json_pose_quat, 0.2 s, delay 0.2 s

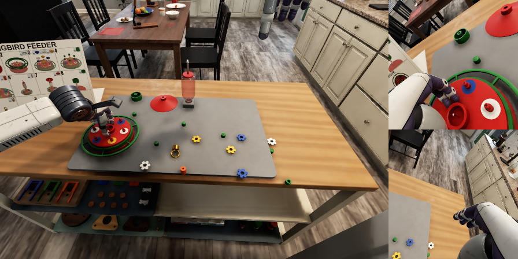R 500 -120 443, 0 0 -100, 91 -42 0, 96, tips 15 -12 123, 21 106 124, 4 106 125, -13 107 122, -28 104 102. L 583 341 65, 0 0 -100, -97 -26 0, 46, tips 15 -16 124, 24 -77 126, 6 -77 125, -10 -41 57, -22 -41 52. Base. Head 2 46. Camera 130 3 543, 69 3 -72, 4 -100 0
{"right": {"position": [0.500, -0.120, 0.443], "rotation": [0.000, 0.842, 0.539, 0.000], "gripper": 0.096, "thumb": [0.015, -0.012, 0.123], "index": [0.021, 0.106, 0.124], "middle": [0.004, 0.106, 0.125], "ring": [-0.013, 0.107, 0.122], "little": [-0.028, 0.104, 0.102]}, "left": {"position": [0.583, 0.341, 0.065], "rotation": [0.000, -0.794, 0.608, -0.001], "gripper": 0.046, "thumb": [0.015, -0.016, 0.124], "index": [0.024, -0.077, 0.126], "middle": [0.006, -0.077, 0.125], "ring": [-0.010, -0.041, 0.057], "little": [-0.022, -0.041, 0.052]}, "base": [0.000, 0.000, 0.000], "head": [0.042, 0.806]}

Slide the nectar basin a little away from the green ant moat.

{"right": {"position": [0.500, -0.120, 0.444]}, "left": {"position": [0.584, 0.341, 0.065], "gripper": 0.054, "thumb": [0.015, -0.012, 0.124], "index": [0.024, -0.080, 0.125], "middle": [0.007, -0.084, 0.125], "ring": [-0.009, -0.041, 0.064], "little": [-0.022, -0.040, 0.058]}}
